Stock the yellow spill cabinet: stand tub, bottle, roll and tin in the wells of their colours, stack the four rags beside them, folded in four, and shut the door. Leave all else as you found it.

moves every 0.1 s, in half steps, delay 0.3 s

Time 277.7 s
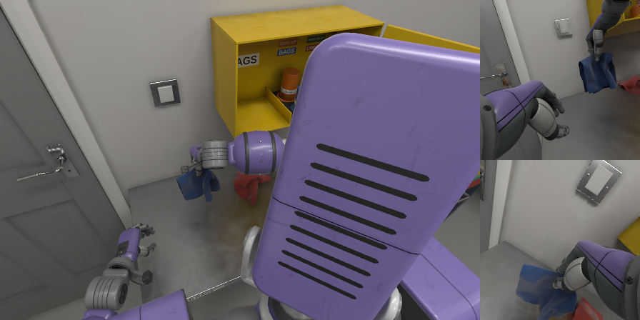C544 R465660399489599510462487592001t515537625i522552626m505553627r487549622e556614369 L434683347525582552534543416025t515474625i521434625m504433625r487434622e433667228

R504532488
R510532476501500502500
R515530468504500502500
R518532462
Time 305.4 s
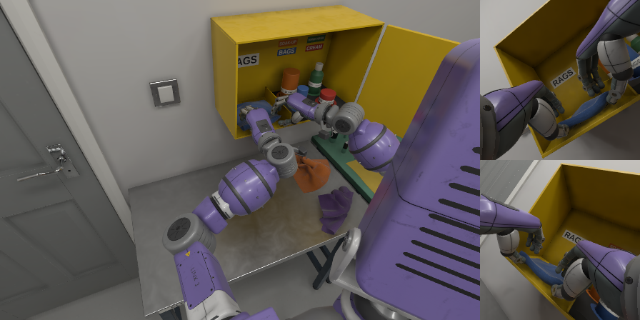C544 R534621423448576538444436552024t515527624i521566625m504566625r487567622e625638357 L511621414471562573524578443024t515473624i521434625m504434625r487434622e473634321

R522476471489504495500 L499474462488506489500
R524474472486508493500 L495472460487508487500e479484495
R528470474480512492500 L488470457484508484500e476482492
R532468476477516491500 L485468457484508484500
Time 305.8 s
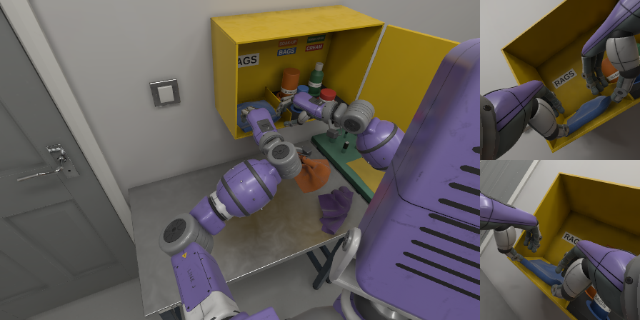C544 R538617417450580534443440557024t515527624i521566625m504566625r487567622e629635356 L512617407477568569526573437024t515473624i521434625m504434625r487434622e471633320

R535466477477520491500 L483466456483508482500
R532468479478520488500 L482468459483508482500
R520478487486514493500 L489480473489506488500
L495492489
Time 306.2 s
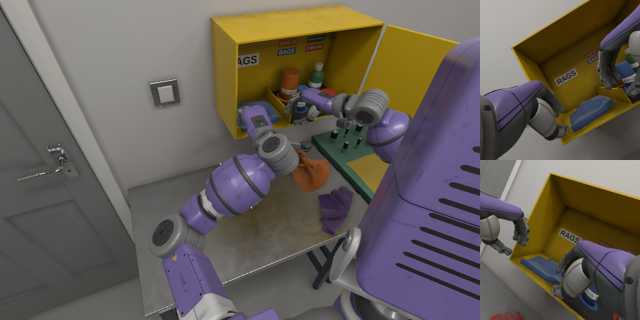C544 R544611412458587527447452571024t515527624i521566625m504566625r487567622e630629358 L510611398489577562530563428024t515473624i521434625m504434625r487434622e467630319

L500500500
R501500502
hold
hold
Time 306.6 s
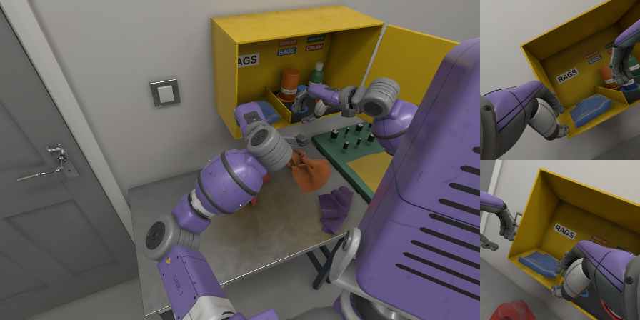C544 R547608410462589524451459577024t515527624i521566625m504566625r487567622e630625359 L509608394495581559531557424024t515473624i521434625m504434625r487434622e465629318

hold
Re483514504
Re460536508
Re446548510
Re441546509
Re438540505
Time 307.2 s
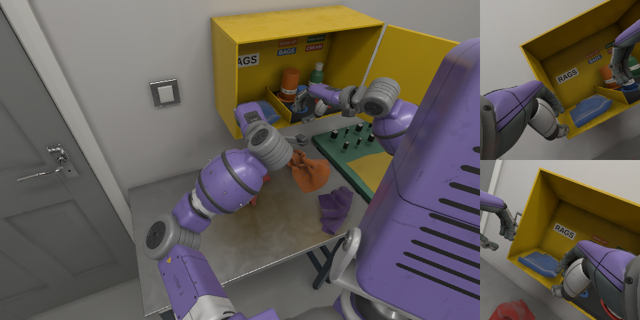C544 R547608410462589524451459576024t515527624i521566625m504566625r487567622e627629360 L509608394494581559531558424024t515473624i521434625m504434625r487434622e465629318

Re450528505
hold
R500502500499500498500
hold
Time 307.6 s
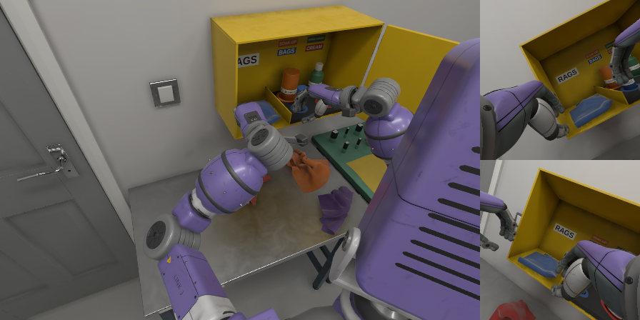C544 R547608410462589524451459576024t515527624i521566625m504566625r487567622e615637361 L509608394494581559531558424024t515473624i521434625m504434625r487434622e465629318

hold
R513536501503502498500t500498500i500502500m500502500r500502500 L509528499492502498500t500501500i500499500m500499500r500498500
R526572502506504498500t500497500i500503500m500503500r500503500 L516554499484506498500t500503500i500497500m500497500r500497500
R534594504506506498500 L522570497481508496500r500497500e504526492
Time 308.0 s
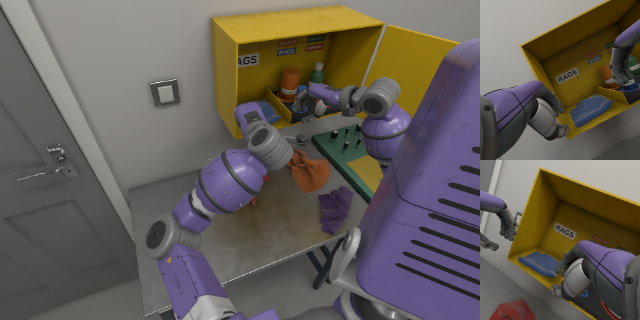C544 R547608410462590523450459577024t515527624i521566625m504566625r487567622e615637361 L509608394494581559531558424024t515473624i521434625m504434625r487434622e465629318

R534590504506506498500 L522566497481508496500e504522492
R531590503506506498500 L519566497481506496500e506524494
R531592503506506498500 L519570497482506498500e508526494
R532592505508506497500 L523570499482506498500
